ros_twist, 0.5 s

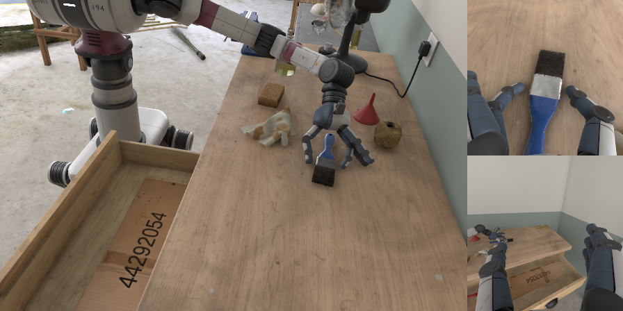R 482 49 1322, 45 89 -7, 89 -43 16, 126, tips 0 -75 145, 23 74 147, 0 74 147, -23 74 147. L 384 753 896, 73 2 -69, 1 -100 -2, 69, tips 0 44 145, 23 -102 129, 0 -43 147, -23 -102 130. Camera 1162 613 1486, -78 -10 -62, -18 98 6

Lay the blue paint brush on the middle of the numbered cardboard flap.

right_twist: {linear: {x: 0.000, y: 0.000, z: 0.000}, angular: {x: 0.00, y: 0.00, z: 0.00}}
right_gripper: {position: 0.126}
right_thumb: {thumb_x: 0.000, thumb_y: 0.000, thumb_z: 0.000}
right_index: {index_x: 0.000, index_y: 0.000, index_z: 0.000}
right_middle: {middle_x: 0.000, middle_y: 0.000, middle_z: 0.000}
right_ring: {ring_x: 0.000, ring_y: 0.000, ring_z: 0.000}
left_twist: {linear: {x: 0.000, y: 0.000, z: 0.000}, angular: {x: 0.00, y: 0.00, z: 0.00}}
left_gripper: {position: 0.047}
left_thumb: {thumb_x: 0.000, thumb_y: -0.011, thumb_z: 0.000}
left_index: {index_x: 0.000, index_y: 0.000, index_z: 0.000}
left_middle: {middle_x: 0.000, middle_y: 0.017, middle_z: 0.000}
left_ring: {ring_x: 0.000, ring_y: 0.000, ring_z: 0.000}
